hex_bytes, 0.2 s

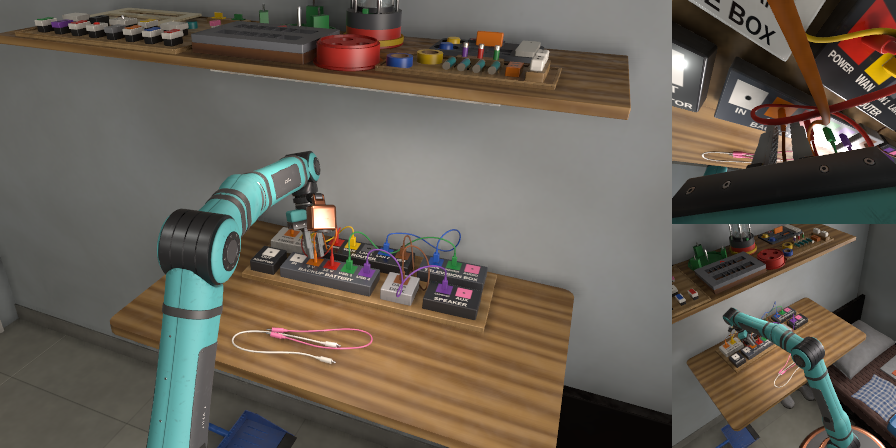R -49 789 1286, 17 91 -37, 91 0 42, 17. Base. Camera 864, 0 48 88, 100 -1 0

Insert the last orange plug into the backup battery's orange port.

800800800800800800D2C800800800
